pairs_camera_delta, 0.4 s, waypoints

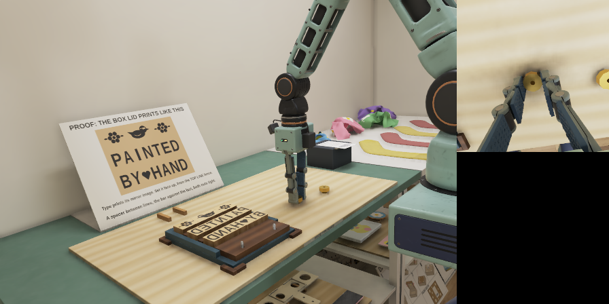R 180 109 998, 8 97 23, 65 -22 72, 26. Base. Camera 379, -8 -97 -22

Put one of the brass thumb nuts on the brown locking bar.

position x=-1 y=-16 z=-4 rotation rx=+0.1 ry=-0.3 rz=+0.0 grip=-6 | base forward=+0 left=+0 turn_left=+0.0
